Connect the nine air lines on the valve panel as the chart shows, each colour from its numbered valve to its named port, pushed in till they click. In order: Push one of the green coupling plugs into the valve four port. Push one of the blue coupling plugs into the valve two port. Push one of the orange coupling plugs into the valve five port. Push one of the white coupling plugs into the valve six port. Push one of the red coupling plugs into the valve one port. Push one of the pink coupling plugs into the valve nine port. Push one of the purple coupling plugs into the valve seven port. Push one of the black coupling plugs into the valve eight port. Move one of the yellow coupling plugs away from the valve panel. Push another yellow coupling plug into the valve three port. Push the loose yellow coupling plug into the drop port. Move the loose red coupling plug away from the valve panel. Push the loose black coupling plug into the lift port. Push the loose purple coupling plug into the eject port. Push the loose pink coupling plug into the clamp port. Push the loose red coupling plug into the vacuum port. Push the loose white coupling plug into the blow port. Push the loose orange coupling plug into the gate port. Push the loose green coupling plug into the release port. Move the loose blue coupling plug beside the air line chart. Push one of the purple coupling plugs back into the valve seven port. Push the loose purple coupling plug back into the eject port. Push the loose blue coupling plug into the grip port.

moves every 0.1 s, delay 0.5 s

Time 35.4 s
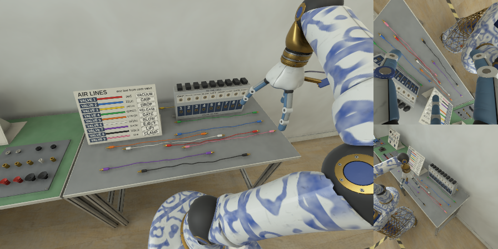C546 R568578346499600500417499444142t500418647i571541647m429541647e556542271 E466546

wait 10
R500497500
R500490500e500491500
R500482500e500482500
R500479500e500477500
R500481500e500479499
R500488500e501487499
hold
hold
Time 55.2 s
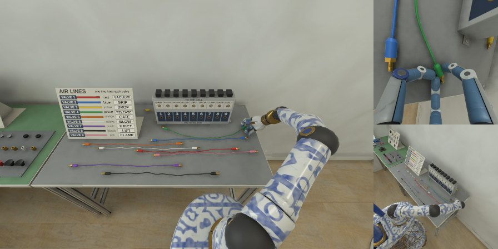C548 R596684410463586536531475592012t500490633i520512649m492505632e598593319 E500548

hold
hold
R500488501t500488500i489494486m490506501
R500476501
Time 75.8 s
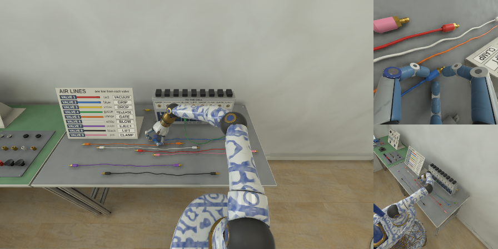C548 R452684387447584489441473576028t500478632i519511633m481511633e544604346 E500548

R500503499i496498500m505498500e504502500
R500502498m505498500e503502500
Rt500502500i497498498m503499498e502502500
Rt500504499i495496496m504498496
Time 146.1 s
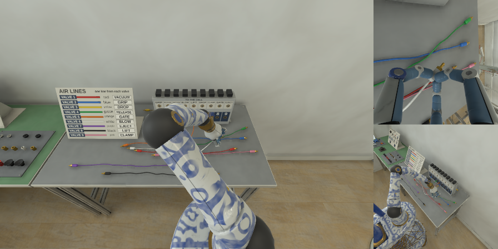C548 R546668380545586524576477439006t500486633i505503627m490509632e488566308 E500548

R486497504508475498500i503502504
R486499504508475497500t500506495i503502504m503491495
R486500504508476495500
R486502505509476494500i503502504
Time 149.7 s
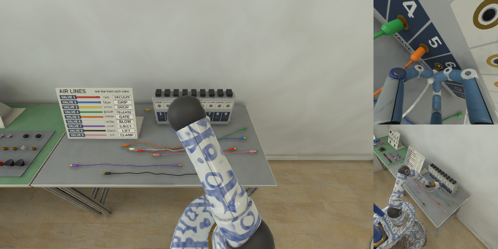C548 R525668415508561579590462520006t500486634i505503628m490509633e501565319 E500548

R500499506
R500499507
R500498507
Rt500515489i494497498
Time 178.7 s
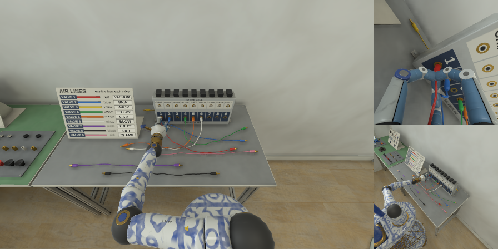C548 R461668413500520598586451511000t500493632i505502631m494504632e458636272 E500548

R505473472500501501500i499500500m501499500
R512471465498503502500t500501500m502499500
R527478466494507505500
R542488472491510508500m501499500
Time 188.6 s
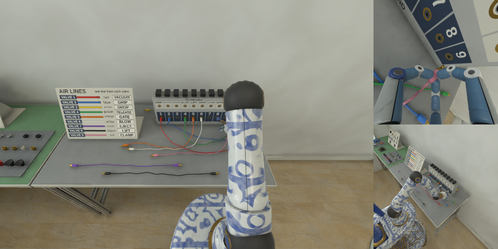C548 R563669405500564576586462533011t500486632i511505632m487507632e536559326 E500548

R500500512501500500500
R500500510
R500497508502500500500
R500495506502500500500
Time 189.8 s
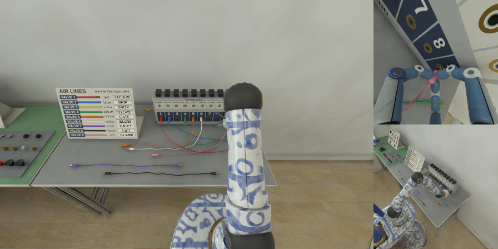C548 R563668415500563578586461532010t500486631i509505630m487506631e536562328 E500548

R500502503510500500500t499513491m514489488
R500502504510500500500t499512491
R500501505508500500500
R500500506i497496498e495508505
R500499507
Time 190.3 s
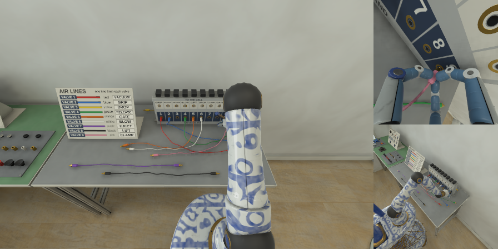C548 R562668415500561579586460531009t500486631i508504628m487506631e536562328 E500548

hold
hold
R500500505501500500500i498496500
hold
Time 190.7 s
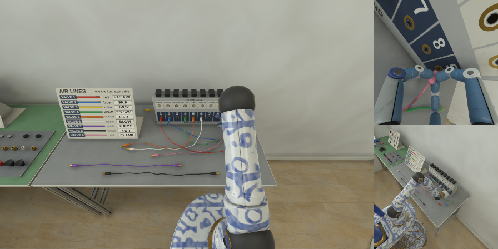C548 R563669416500552586586457526009t500486631i508504628m487506631e534567331 E500548

hold
hold
Rt499510493i499497500m511492491
R499500504t500503498i500499500m504497497
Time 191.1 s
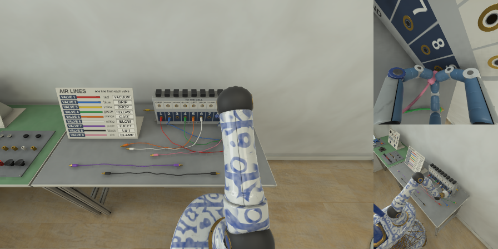C548 R563669417500552586586457526009t500486631i507504628m487506631e533567332 E500548

R499500502t500499500i501500500m500500501
R499500499501500500500t500499500i501501500m499501500
R499501494506500500500t500498500i502502500m498501500
R500502489512500500500t500498500
R500503487515500500500
R501503487516500500500
R501503487516501500500i504502503m500501501
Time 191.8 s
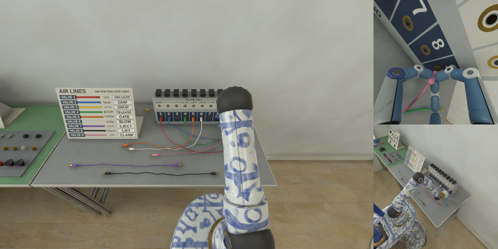C548 R562669416500551586586457526010t500484631i508503628m487506631e533567332 E500548

R500503487515501500500t500500501i505503503
R500501491510500500500i505503503m499502501
Ri503502503
Ri502502502
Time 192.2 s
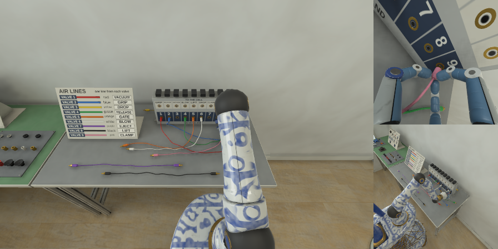C548 R562669412500537593586453519014t500482631i509505628m485507631e533571334 E500548

Rt500499500
Rt500503500i498499500m502499500
Rt500505500i496498500m504498500
R500500500
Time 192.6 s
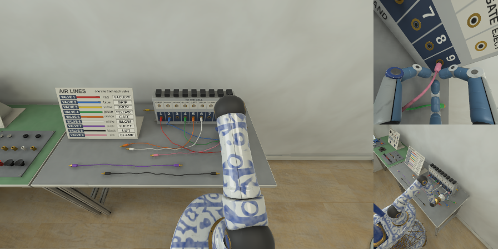C548 R562669408500521598586451510018t500482632i514508631m485508632e534580339 E500548

Rt500504500i496498500m504498500
Rt500504500i496497500m504498500
Rt500504500i496497500m504498500
Rt500504500i496497500m504498500
Rt500504500i496498500m504498500
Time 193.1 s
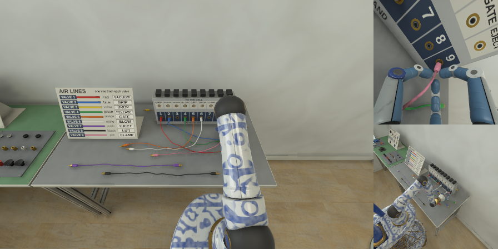C548 R562669408500520598586451510014t500486632i513508632m486508632e534580339 E500548

Rt500504500i496498500m504497500
Rt500505500i495497500m504497500
Rt500500499i495497499m500499499
Ri494496499
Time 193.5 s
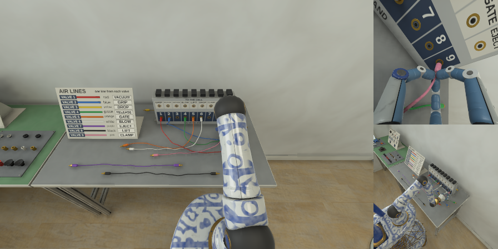C548 R562669408500520598586451510004t500490632i508505633m491505632e534580339 E500548

Rt500510492i487492488m513492489
Rt500519485i479488476m524487477
Rt500524479i474485465m530484466
Rm529484467
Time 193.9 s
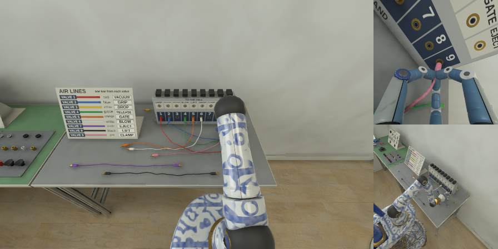C548 R562669408500520598586451510000t500492634i506504634m492506634e534580339 E500548

hold
R500500504
R500500507
R500500509
R500499511e496501500
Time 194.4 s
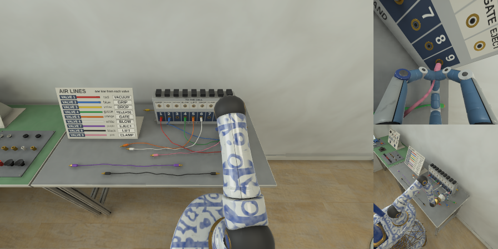C548 R562669408500520598586451510000t500494632i504502633m492504632e534580339 E500548

R499499513
R499499514m528484468
R499499516i474485467
R499499517m528484469
Rt500522481
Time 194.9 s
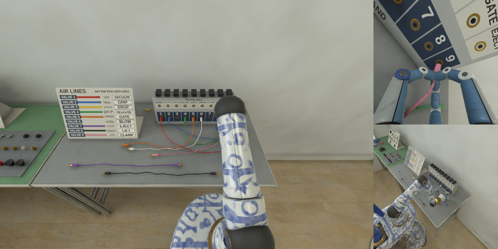C548 R562669410500521598586451510000t500494632i504502633m492504632e534580340 E500548

hold
hold
R500500507t500519483i476486471m526486473
R500500502t500507493i490494487m513493488
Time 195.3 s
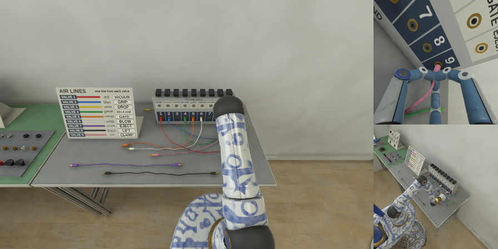C548 R562669412500521598586451510000t500493631i504502632m492504632e533581340 E500548

R500500500t500491500i508504498m496503499
R500500499t500486502i514509501m490507502
R500500498t500484504i517510503m488508503
R500498495t500490502i510506502m490507502
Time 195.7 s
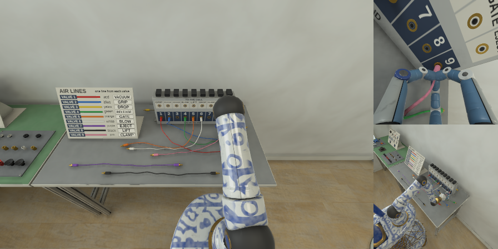C548 R562668413500521598586451510000t500493631i504502632m492504631e533580340 E500548

R500490489t500498500i504502501m496503501
R500480482500501500500m500501500
R496474471498502501500m501499500e493469483
R489472463496504502500i499499500e488462476
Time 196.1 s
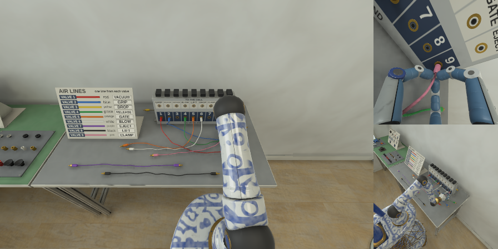C548 R562669410500521598586451510015t500483632i512507631m487507631e534580339 E500548

R476478461492510505500e479456466
R464488463488515508500e472454457
R454496466484519510500e466457451
R450500469483521511500e466463449
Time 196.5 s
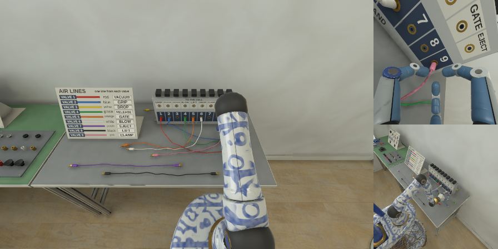C548 R562663405501521598587451510028t500478633i519511633m481512633e534576337 E500548

R448503471484521512500e469472451
R447504471485521512500e473480455
R446503471486521512500e476485461
R447503472486522511500
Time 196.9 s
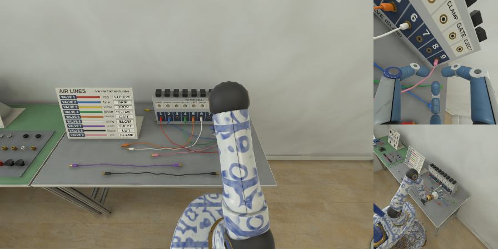C548 R552656389514534593591459501027t500478633i518510633m481511632e526558323 E500548

R448503473486523510500
R449503474486523509500
R450504474487524507500
R448505473487527506500
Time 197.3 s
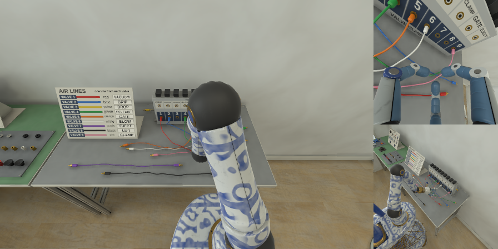C548 R531658376531556577594473481027t500478633i518510633m481511632e513546304 E500548

R447507472487528505500
R447508472489527504500
R450511473491526503500
R454513475493525502500
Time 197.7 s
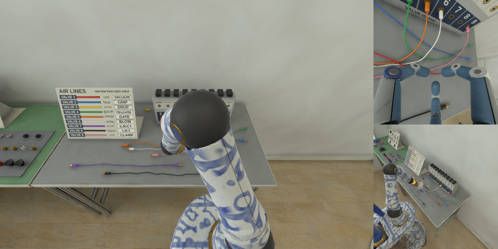C548 R511659365543573553587481455027t500478633i518510633m481511632e506544295 E500548

R466516482495519502500
R480519489496511502500e491520517
R492514495498505501500e499512514
hold
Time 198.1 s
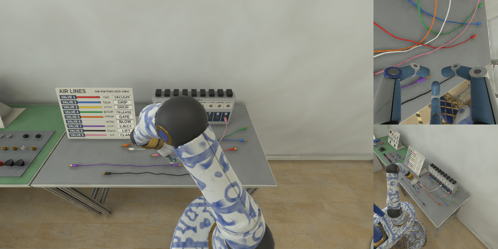C548 R490662353553582523566477429027t500478633i518510633m481511632e499551300 E500548

hold
R500500500
hold
R506505501500501500500
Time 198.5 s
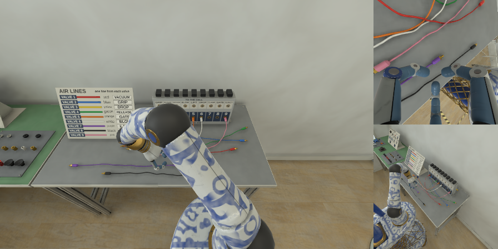C548 R478669346555584505549473417027t500478633i518510633m481511632e491561306 E500548

R514510501500502500500
R519514502500503501500
R521515502499504501500
R519517502499504500500e509505514
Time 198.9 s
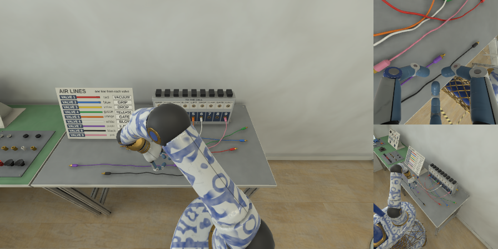C548 R477670346555584505549473417027t500478633i518510633m481511632e491562308 E500548

R516519501500503500500e507508515
R511519500e502509510
R505516500
R502510500
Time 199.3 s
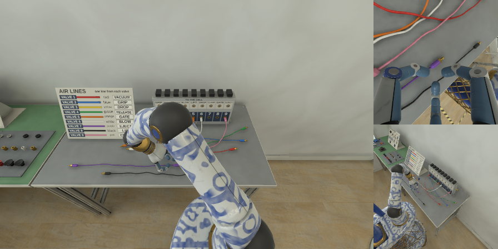C548 R483674346554584503546473415027t500478633i518510633m481511632e493563309 E500548

hold
hold
R500501500t500501500i498499500m501499500
R501502500t500507500i495498500m504498500
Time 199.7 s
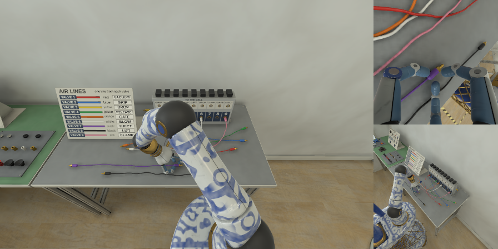C548 R489682346554584500543473414027t500478633i518510633m481511632e495566314 E500548

Rt500509500
R501502499t500504500i495497500m504498500
Rt500504500i496497500m504498500
Ri500499500m504497500
Rt500500499i497499498m501499499
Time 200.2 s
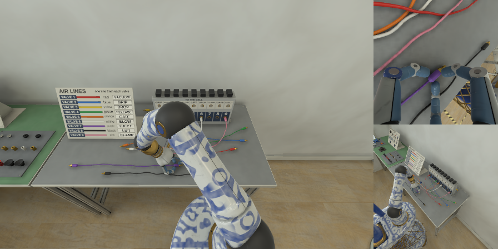C548 R489683347554584501543473414026t500479632i518510633m482511632e494567315 E500548

Rt500501498i495497497m503498497
Ri494497497
Ri496498498
hold
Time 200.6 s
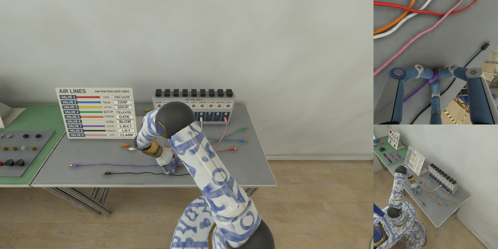C548 R489684347554584501543473414015t500486633i514508633m486508633e494567315 E500548

Ri498499500
hold
Rm502497498
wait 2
R494490500i499499501
R491478500500499500500
R503470499501492500500t500504498i498499500m504496497
R522470499502484501500t500505497i498498499m505496496
R537475500502480501500i497498499m506495496
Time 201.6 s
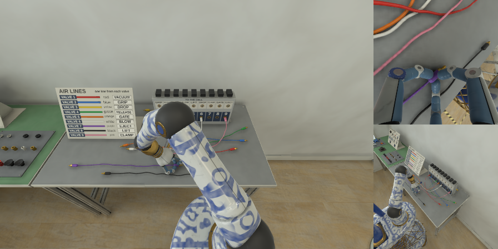C548 R489684347554584501543473414012t500486632i511506631m487508632e494567315 E500548

R545482500501478500500t500506496i497498498m507495495
R548487500500478499500i497498498m507494495
R550489500499479499500t500507496i497498498m508494494
R551489500497479500500t500507495i496498498m509493493
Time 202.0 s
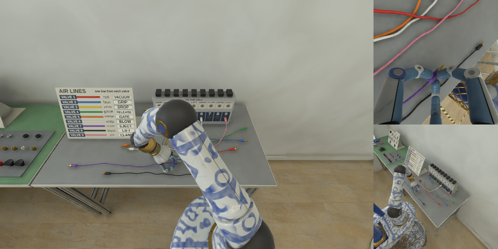C548 R488676346554584503547473416012t500486632i510506632m487508632e497562312 E500548

R550489501496480500500t500508495
R549489502496480500500i496497498m510492492
R547490505496480500500i497498500m509492493
R541492511497478501500t500509494i496497499m511491491
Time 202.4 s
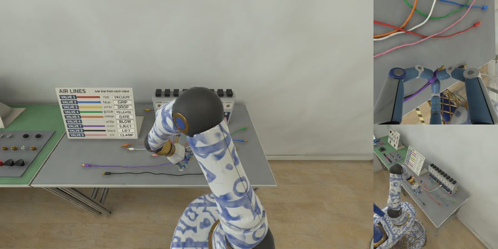C548 R505668347550584521570475433010t500486632i509505631m487508632e508548303 E500548

R534494518499477501500t500510493i495497498m512490490
R522496527503477501500t500510492m512490489
R512499534506477500500
R504501537508478499500t500509493i497498499m511490490
